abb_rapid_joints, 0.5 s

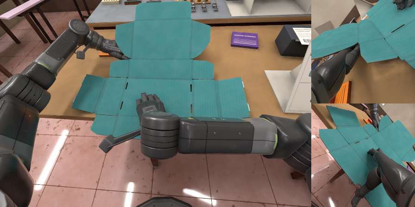R joints 84 -1 -85 114 32 -90 72, 383 170 771, 9 6 -99, 80 59 11, 96, tips 15 -36 106, 21 131 106, 2 135 105, -12 131 104, -31 125 83. L joints 80 51 -55 50 117 -77 -81, 636 375 768, 16 -19 -97, -33 91 -24, 29, tips 55 -104 75, 27 -143 97, 4 -154 102, -18 -145 98, -40 -123 86. Torso joints 139. Base. Head 21 41. Camera 187 33 1202, 53 27 -80, 35 -93 -8
T_ROB_R: MoveAbsJ [84.2,-1.0,-85.3,114.4,32.2,-90.3,71.6], vmax, fine, tool0;
T_ROB_R: g_MoveTo 96.0;
T_ROB_R: Set_thumb [15.0,-36.1,106.4];
T_ROB_R: Set_index [20.7,131.1,106.4];
T_ROB_R: Set_middle [2.3,134.5,104.7];
T_ROB_R: Set_ring [-12.4,131.2,104.5];
T_ROB_R: Set_little [-31.0,125.2,83.2];
T_ROB_L: MoveAbsJ [80.3,50.7,-55.1,50.5,117.1,-76.9,-81.3], vmax, fine, tool0;
T_ROB_L: g_MoveTo 29.5;
T_ROB_L: Set_thumb [55.3,-103.9,74.5];
T_ROB_L: Set_index [27.1,-143.0,96.6];
T_ROB_L: Set_middle [4.4,-153.7,101.6];
T_ROB_L: Set_ring [-17.6,-144.5,97.6];
T_ROB_L: Set_little [-40.3,-122.6,85.6];
Set_torso [138.7];
Set_base [0.0,0.0,0.0];
Set_head [21.1,41.0];

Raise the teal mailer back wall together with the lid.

T_ROB_R: MoveAbsJ [83.9,-1.2,-85.1,113.1,34.1,-90.1,70.7], vmax, fine, tool0;
T_ROB_R: Set_thumb [15.2,-36.0,106.5];
T_ROB_R: Set_index [21.1,128.6,107.4];
T_ROB_R: Set_middle [6.5,123.3,112.3];
T_ROB_R: Set_ring [-12.4,131.0,104.6];
T_ROB_R: Set_little [-31.2,124.9,83.5];
T_ROB_L: MoveAbsJ [76.3,51.6,-52.2,51.3,122.0,-76.1,-80.1], vmax, fine, tool0;
T_ROB_L: g_MoveTo 29.7;
T_ROB_L: Set_thumb [56.0,-103.2,74.4];
T_ROB_L: Set_index [26.7,-142.2,97.3];
T_ROB_L: Set_ring [-17.5,-144.3,98.0];
T_ROB_L: Set_little [-40.3,-122.7,85.5];
Set_base [0.1,0.1,0.0];
Set_head [20.9,41.1];
